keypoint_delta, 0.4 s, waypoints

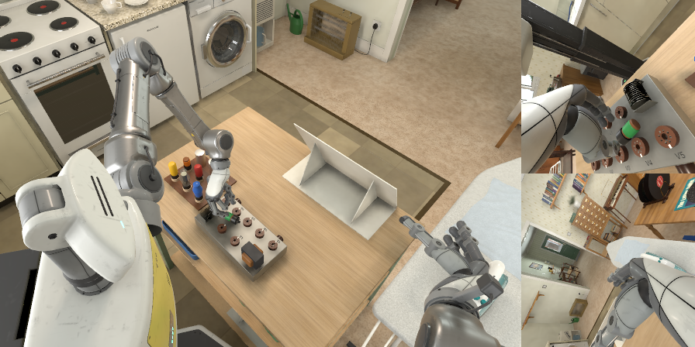R 304 512 317, -16 10 98, 89 44 10, 104, tips 9 -10 133, 25 112 135, 7 113 135, -11 113 131. L -101 994 687, 45 88 -15, 52 -12 85, 33, tips 14 -26 134, 25 -75 135, 7 -75 135, -11 -43 71. Camera 1116, 1 76 64, 100 -1 0

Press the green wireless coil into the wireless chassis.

R500500500 L503527501496503500494503502t500500500r500500500
